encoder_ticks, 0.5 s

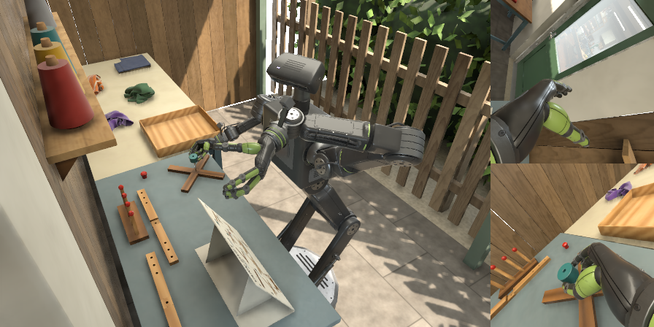R joints 117 146 -146 118 0 0 124, 292 -464 100, 79 45 -42, 49 -87 -2, 21, tips 14 22 124, 15 70 125, 7 45 63, -11 43 56, -22 41 51. L joints 4 129 30 117 -112 63 0, 485 334 649, 97 -26 -2, -24 -91 32, 96, tips 15 12 123, 21 -106 124, 4 -106 125, -13 -107 122, -28 -104 102. Torso joints 455. Base. Camera 741 933 1151, -37 -71 -60, -88 48 -2
3384,3715,391,3389,2051,2043,3464,21,14,22,124,15,70,125,7,45,63,-11,43,56,-22,41,51,2098,3513,2390,3384,771,2765,2053,96,15,12,123,21,-106,124,4,-106,125,-13,-107,122,-28,-104,102,455,0,0,2048

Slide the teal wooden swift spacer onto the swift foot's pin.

3375,3711,399,3400,2056,2036,3467,6,16,36,121,17,55,121,7,44,63,-11,43,56,-21,41,51,2098,3513,2390,3384,771,2765,2053,96,15,12,123,21,-106,124,4,-106,125,-13,-107,122,-28,-104,102,455,0,0,2048
